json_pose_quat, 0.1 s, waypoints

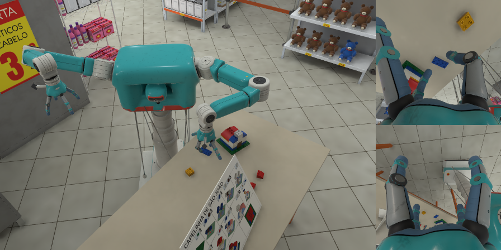R 327 -393 326, 0 0 -100, -70 71 0, 126, tips 0 -73 123, 72 0 123, 0 72 123, -72 0 123. L 436 241 125, 0 1 -100, 60 -80 -1, 43, tips 0 28 123, 96 0 108, 0 -28 123, -96 0 109. Base. Camera 1315 167 1137, -71 -1 -70, 2 100 -3
{"right": {"position": [0.327, -0.393, 0.326], "rotation": [0.000, -0.380, 0.925, 0.002], "gripper": 0.126, "thumb": [0.000, -0.073, 0.123], "index": [0.072, 0.000, 0.123], "middle": [0.000, 0.072, 0.123], "ring": [-0.072, 0.000, 0.123]}, "left": {"position": [0.436, 0.241, 0.125], "rotation": [0.004, -0.949, -0.316, -0.002], "gripper": 0.043, "thumb": [0.000, 0.028, 0.123], "index": [0.096, 0.000, 0.108], "middle": [0.000, -0.028, 0.123], "ring": [-0.096, 0.000, 0.109]}, "base": [0.000, 0.000, 0.000]}

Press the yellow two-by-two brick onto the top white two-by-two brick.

{"right": {"rotation": [0.001, -0.384, 0.923, 0.000]}, "left": {"position": [0.480, 0.172, 0.070], "rotation": [0.000, -0.955, -0.297, -0.005], "thumb": [0.000, 0.029, 0.123], "index": [0.096, 0.000, 0.109], "middle": [0.000, -0.028, 0.122]}, "base": [0.000, 0.000, 0.001]}
